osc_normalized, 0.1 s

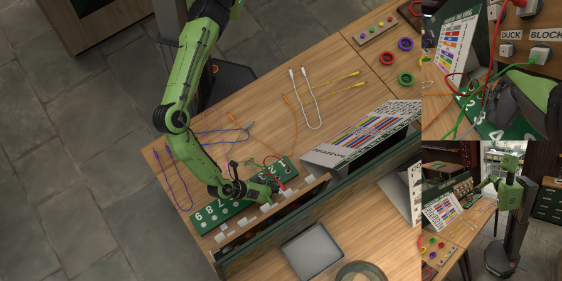R 372 -519 857, 18 57 -80, 97 -22 6, 1, tips 18 35 106, 19 57 108, 7 45 63, -10 43 56. Base. Camera 414 -1004 2512, -16 33 -93, 95 30 -6

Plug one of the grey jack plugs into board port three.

[0.000, 0.006, -0.019, 0.004, -0.001, -0.014, 1.00, 0.000, 0.000, 0.000, 0.000, 0.000, 0.000, 0.000, 0.000, 0.000, 0.000, 0.000, 0.000, 0.000, 0.000, 0.000]
